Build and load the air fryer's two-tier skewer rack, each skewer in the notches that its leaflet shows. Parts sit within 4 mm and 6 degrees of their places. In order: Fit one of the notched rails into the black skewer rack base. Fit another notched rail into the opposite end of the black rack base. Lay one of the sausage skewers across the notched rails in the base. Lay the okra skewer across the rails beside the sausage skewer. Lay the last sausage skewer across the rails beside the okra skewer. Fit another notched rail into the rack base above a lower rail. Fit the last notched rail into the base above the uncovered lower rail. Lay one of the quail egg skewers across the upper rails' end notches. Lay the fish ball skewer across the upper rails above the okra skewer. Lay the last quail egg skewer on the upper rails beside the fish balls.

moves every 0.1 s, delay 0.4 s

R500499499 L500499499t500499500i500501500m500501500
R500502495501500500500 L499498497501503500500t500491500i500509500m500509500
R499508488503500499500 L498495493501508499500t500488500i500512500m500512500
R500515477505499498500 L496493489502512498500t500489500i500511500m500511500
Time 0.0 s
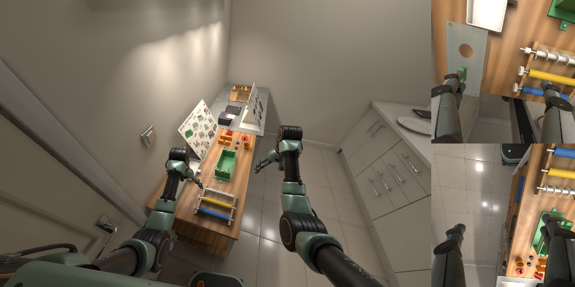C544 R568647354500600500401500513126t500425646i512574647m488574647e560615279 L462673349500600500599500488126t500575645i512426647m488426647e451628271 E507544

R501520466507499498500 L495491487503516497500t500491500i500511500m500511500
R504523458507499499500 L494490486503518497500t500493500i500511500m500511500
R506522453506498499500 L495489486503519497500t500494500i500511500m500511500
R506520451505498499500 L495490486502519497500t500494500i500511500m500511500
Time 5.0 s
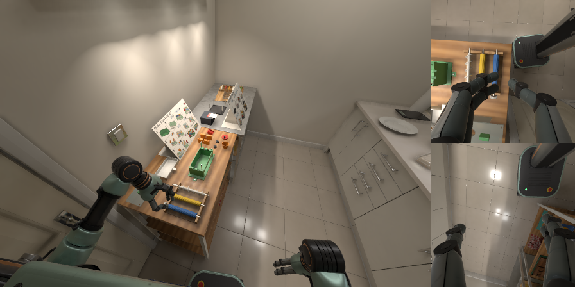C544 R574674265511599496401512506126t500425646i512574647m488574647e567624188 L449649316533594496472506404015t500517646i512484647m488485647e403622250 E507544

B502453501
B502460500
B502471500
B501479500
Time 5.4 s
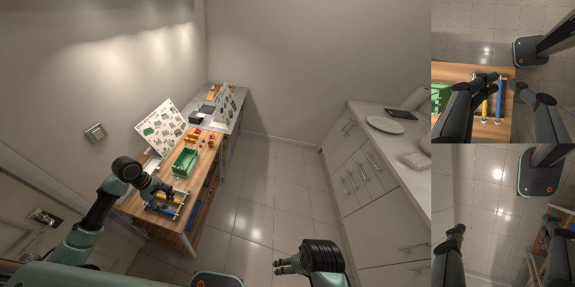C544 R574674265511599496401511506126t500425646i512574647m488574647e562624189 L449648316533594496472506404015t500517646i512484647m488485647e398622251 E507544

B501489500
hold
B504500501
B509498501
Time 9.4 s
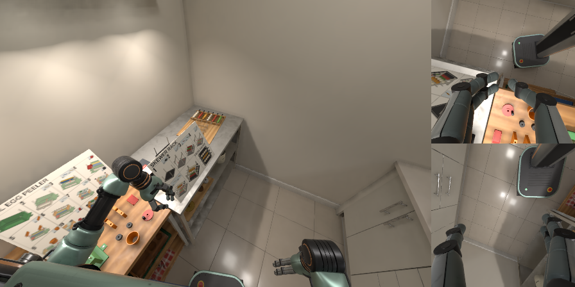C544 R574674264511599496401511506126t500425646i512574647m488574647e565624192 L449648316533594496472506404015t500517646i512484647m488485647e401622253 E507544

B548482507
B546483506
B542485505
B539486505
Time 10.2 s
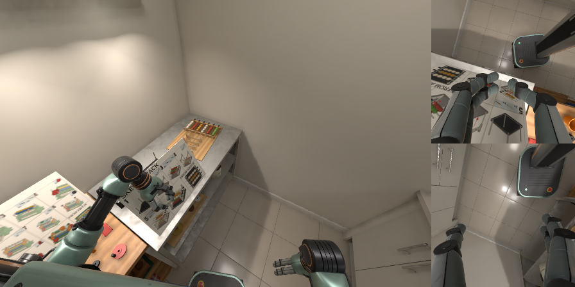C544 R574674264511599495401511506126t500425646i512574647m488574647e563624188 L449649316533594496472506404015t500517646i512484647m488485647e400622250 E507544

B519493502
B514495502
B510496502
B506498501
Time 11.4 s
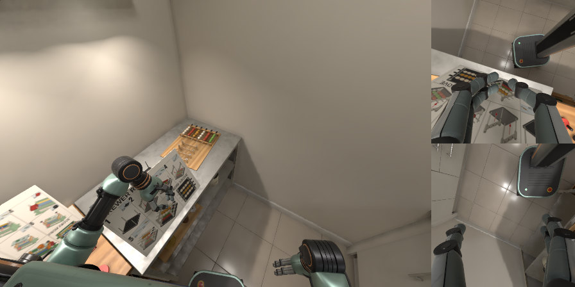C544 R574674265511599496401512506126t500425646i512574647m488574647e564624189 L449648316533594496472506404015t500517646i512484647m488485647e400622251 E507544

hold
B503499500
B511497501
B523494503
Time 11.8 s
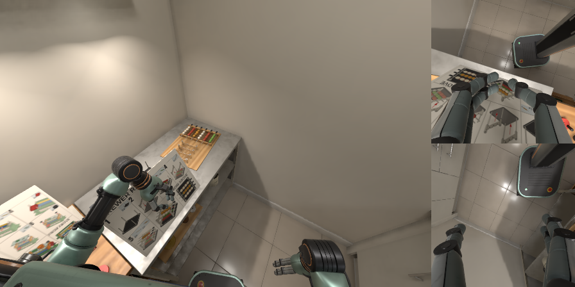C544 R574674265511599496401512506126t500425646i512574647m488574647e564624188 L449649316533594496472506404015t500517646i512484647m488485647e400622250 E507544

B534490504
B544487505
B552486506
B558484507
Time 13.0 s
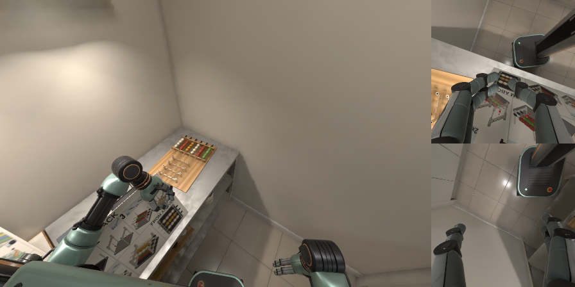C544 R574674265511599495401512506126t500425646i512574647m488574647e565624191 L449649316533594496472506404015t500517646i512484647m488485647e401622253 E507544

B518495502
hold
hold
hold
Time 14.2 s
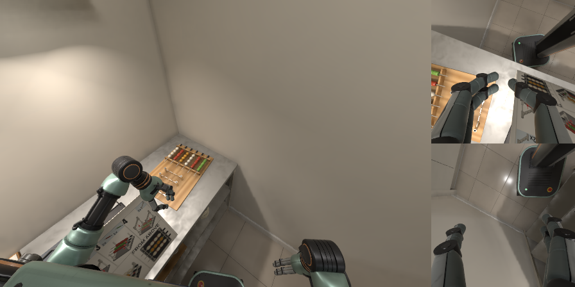C544 R574674265511599495401512506126t500425646i512574647m488574647e563624188 L449649316533594496472506404015t500517646i512484647m488485647e400622250 E507544

L494513530500503500500
L490517540501503499500
L484520543501503499500
L479522541501504500500
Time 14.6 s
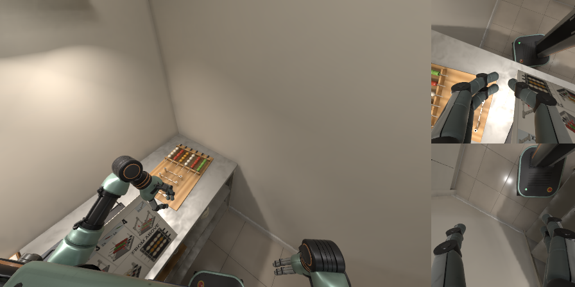C544 R574674265511599496401512506126t500425646i512574647m488574647e564624189 L448650320533594496472506404015t500517646i512484647m488485647e402623253 E507544

L473523537502504500500
L467523533502504500500
L462523526502504500500
L457523521502504500500
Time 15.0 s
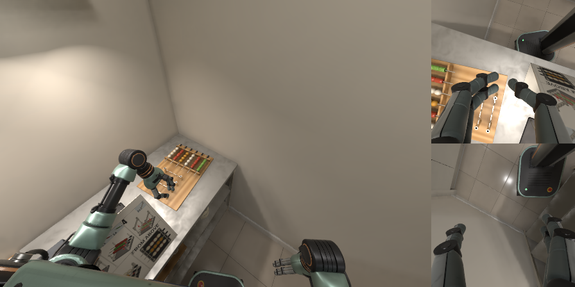C544 R574674265511599496401511506126t500425646i512574647m488574647e563624188 L443658335534594494468506406015t500517646i512484647m488485647e408623265 E507544

L453523513502504500500
L454524507502503500500
L463529503501502500500
L475532500501501501500
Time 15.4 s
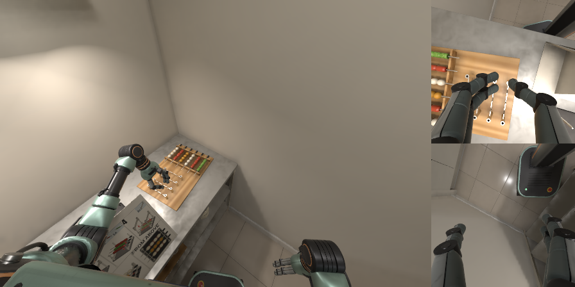C544 R574674264511599496401512506126t500425646i512574647m488574647e564624188 L425670350535593493461508408015t500517646i512484647m488485647e406619274 E507544

L488527499501501501500
L497516499
L500508499
hold
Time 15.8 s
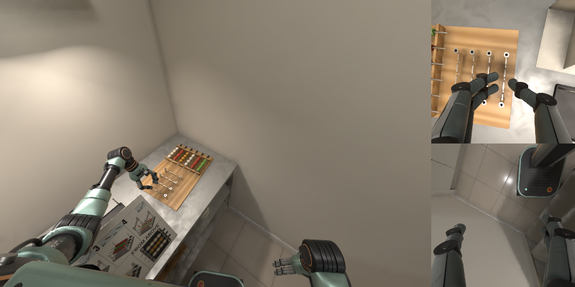C544 R574674264511599496401512506126t500425646i512574647m488574647e564624188 L409683352536593493457510410015t500517646i512484647m488485647e404615279 E507544

hold
hold
hold
hold
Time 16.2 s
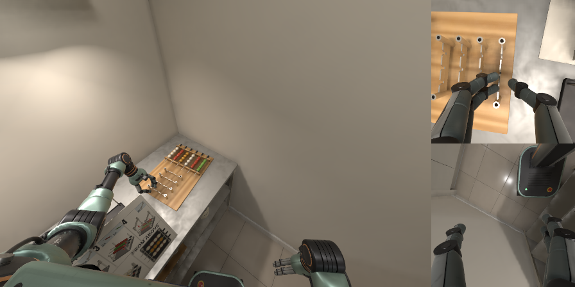C544 R574674264511599496401512506126t500425646i512574647m488574647e564624188 L408688352535593493457510410015t500517646i512484647m488485647e405614281 E507544

L502498499
hold
hold
hold
L500505503
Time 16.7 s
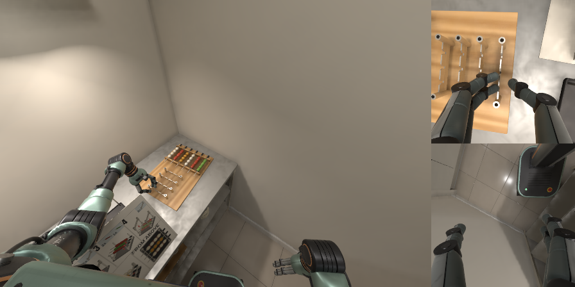C544 R574674264511599496401512506126t500425646i512574647m488574647e564624188 L408688352535593493457510410015t500517646i512484647m488485647e405615280 E507544

L501512508
L502516508
L501518504t500495500i500505500m500505500
L500516501t500494500i500506500
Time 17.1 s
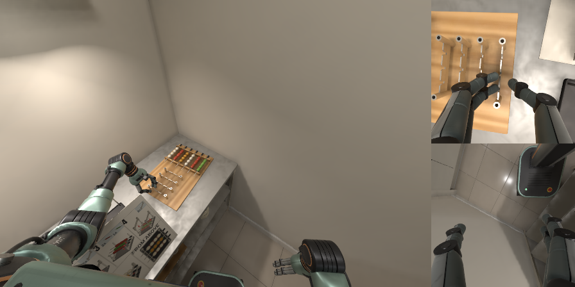C544 R574674265511599496401512506126t500425646i512574647m488574647e564624188 L408689353535593493457510410015t500517646i512484647m488485647e406614282 E507544

L499511499t500494500m500506500
L500505499t500494500i500506500m500506500
Lt500494500i500506500m500506500
Lt500494500i500506500m500505500
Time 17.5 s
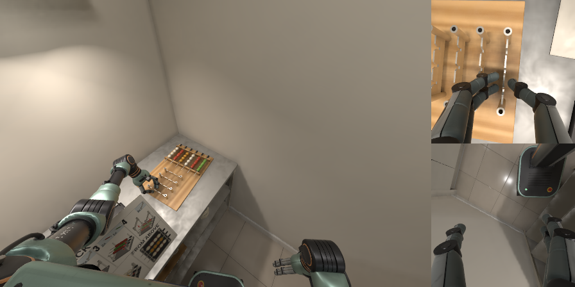C544 R574674264511599495401512506126t500425646i512574647m488574647e564624188 L408697355535593493457510410007t500513646i512488647m488489647e410611289 E507544

Lt500496498i500503498m500503498
Lt500492495i500505496m500506496
Lt500489493i500507495m500508495
hold
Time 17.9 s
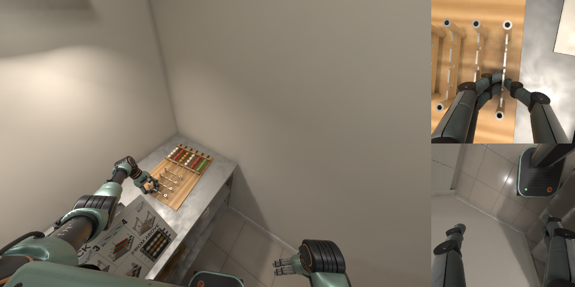C544 R574674264511599496401512506126t500425646i512574647m488574647e564624188 L408698355535593493457510410000t500509647i512492648m488492648e411611290 E507544

Li500508497m500509497
L501497498t500490496
L500493499
L500489499
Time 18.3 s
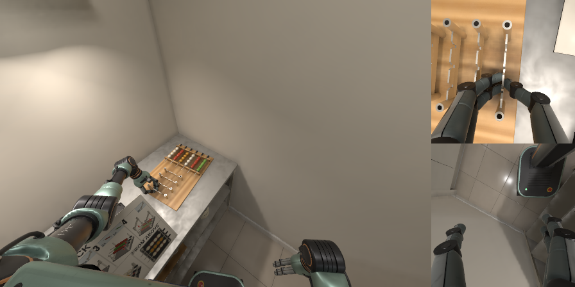C544 R574674264511599496401512506126t500425646i512574647m488574647e564624188 L408698355535593493457510410000t500508645i512492646m488493646e411611290 E507544

L501485498
L501482499
L500474499
L498464498
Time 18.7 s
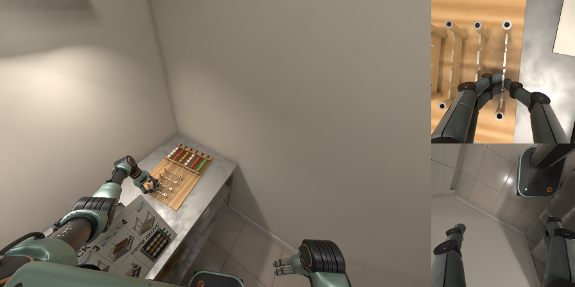C544 R574674264511599496401512506126t500425646i512574647m488574647e564624188 L408696355535593493457510410000t500508645i512493646m488493647e410612288 E507544

L491458493500501500500
L481458489
L469471482500502499500
L459486476
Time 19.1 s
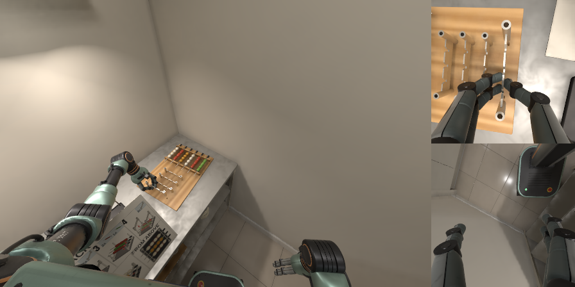C544 R574674264511599495401512506126t500425646i512574647m488574647e564624188 L408685355535594494457510410000t500508645i512493646m488493647e406613283 E507544

L455496472499502499500
L457499469500502500500
L460499466500502500500
L461499463500503500500
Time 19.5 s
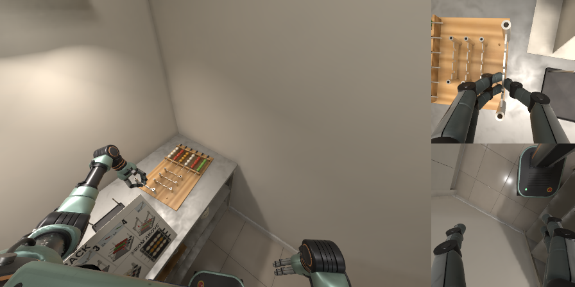C544 R574674264511599496401511506126t500425646i512574647m488574647e564624188 L395673348535594493455510411000t500508645i512493646m488493647e393609275 E507544

L462499461
L464499460500502500500
L466499459500502500500
L470499458500502500500
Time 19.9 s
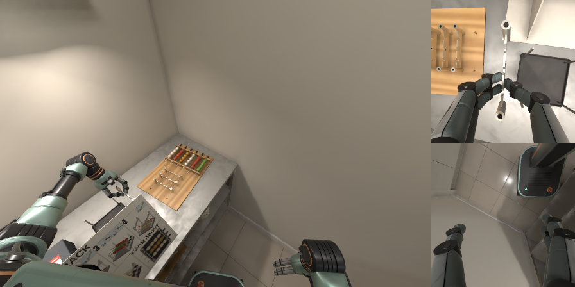C544 R574674265511599496401512506126t500425646i512574647m488574647e564624188 L377673334535593491452510413000t500508645i512493646m488493647e381602265 E507544

L473499459500502500500
L477498463500502500500
L486498474
L492498484499501500500
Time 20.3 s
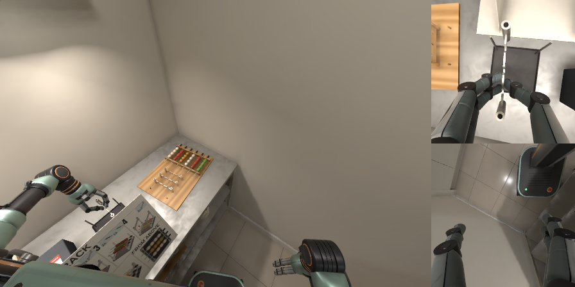C544 R575674265511599496401512506126t500425646i512574647m488574647e564624188 L361673314534593490449510415000t500508645i512493646m488493647e371590253 E507544

L497499492
hold
hold
L501498499
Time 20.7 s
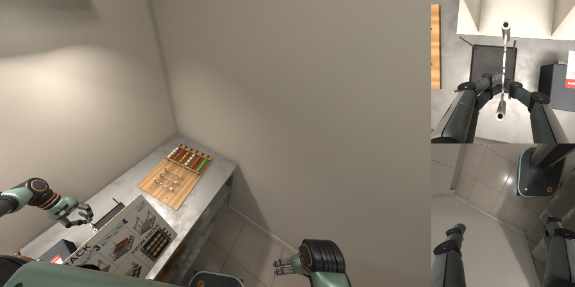C544 R575674265511599496401512506126t500425646i512574647m488574647e564624189 L355673305534593490447510416000t500508645i512493646m488493647e366579249 E507544

hold
hold
L500503496500502500500
L500507493500503499500
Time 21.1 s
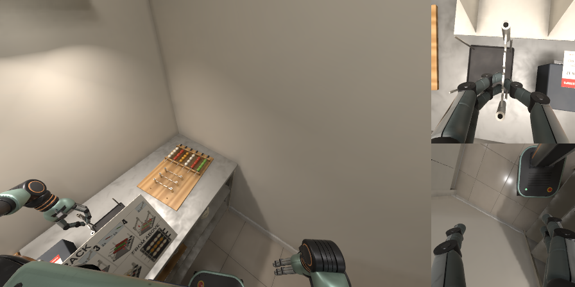C544 R575674265511599496401512506126t500425646i512574647m488574647e564624188 L354673304534593489447510416000t500508645i512493646m488493647e366578249 E507544

L501508494
L501507497500501500500
L501506498
L501507499
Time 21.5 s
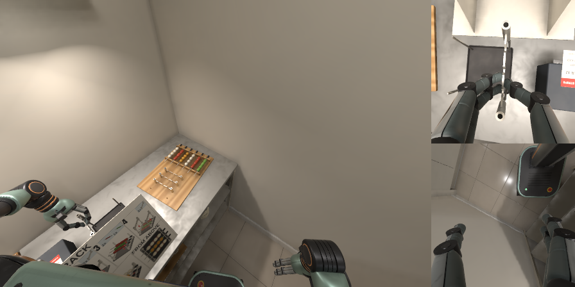C544 R575674265511599496401512506126t500425646i512574647m488574647e564624188 L354676302535593488445510417000t500508645i512493646m488493647e366581248 E507544

L501513499
L501520500
L501524500
L501528499
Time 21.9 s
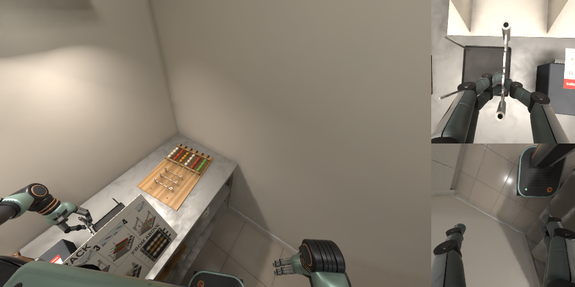C544 R575674265511599496401512506126t500425646i512574647m488574647e564624188 L354679302535593488445510417000t500508645i512493646m488493647e368585248 E507544

L501528499
L501526499
L501521500
L501514500
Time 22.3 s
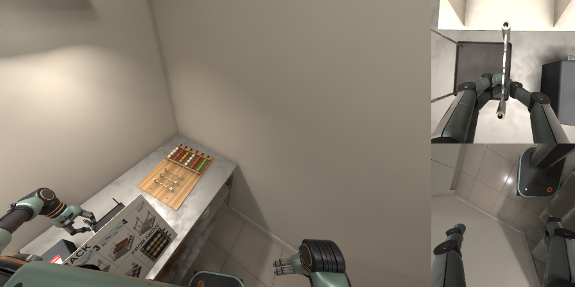C544 R575674265511599496401512506126t500425646i512574647m488574647e564624188 L354690302535593488445510417000t500508645i512493646m488493647e375597252 E507544

L501506499
hold
hold
Lt500492496i500506498m500507497
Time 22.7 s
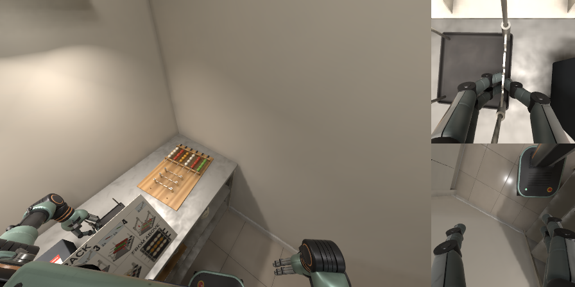C544 R575674265511599496401512506126t500425646i512574647m488574647e564624188 L354699302535593488445510417000t500508645i512493646m488493647e381604260 E507544

Lt500497499i500502499m500502499
Lt500501500i500499500m500499500
Lt500502500i500498500m500498500
Lt500503500i500497500m500497500
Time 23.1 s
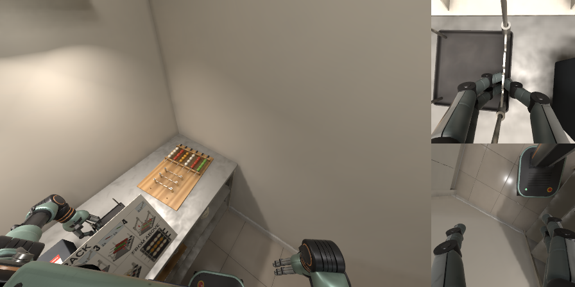C544 R574674265511599496401512506126t500425646i512574647m488574647e564624188 L354700302535593488445510417000t500508645i512492647m488493647e382604260 E507544

Lt500504500i500496500m500496500
Lt500505500i500496500m500495500
hold
Lt500502500i500498500
hold
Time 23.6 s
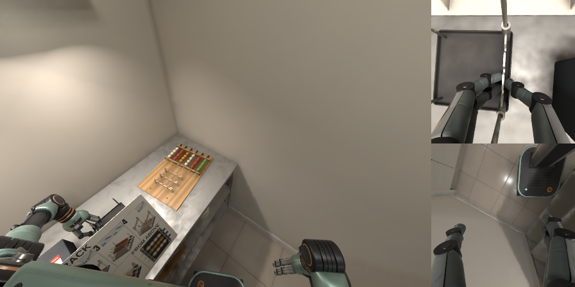C544 R574674265511599496401512506126t500425646i512574647m488574647e564624188 L354700302535593488445510417005t500512646i512489647m488490647e381604260 E507544

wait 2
L500497499t500501500i500498500m500498500
L500489499
L500478499
L500464499500499501500
